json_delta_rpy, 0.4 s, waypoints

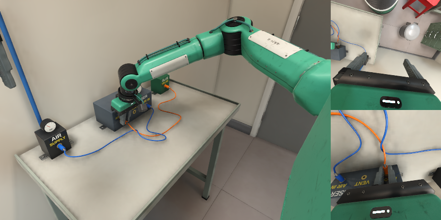R 699 -242 47, 23 -1 -97, 6 100 0, 12. L 581 171 393, 0 0 -100, 0 100 0, 110. Base. Camera 202 221 544, 46 -69 -56, -83 -56 3

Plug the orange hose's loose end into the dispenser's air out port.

{"right": {"position": {"x": 18.7, "y": -1.7, "z": -0.7}, "rotation": {"roll": -0.1, "pitch": -1.5, "yaw": -0.1}, "grip": 0.00}, "left": {"position": {"x": 2.6, "y": 0.0, "z": -1.5}, "rotation": {"roll": 0.0, "pitch": 0.2, "yaw": 0.0}}, "base": {"forward": -0.1, "left": 0.0, "turn_left": 0.0}}
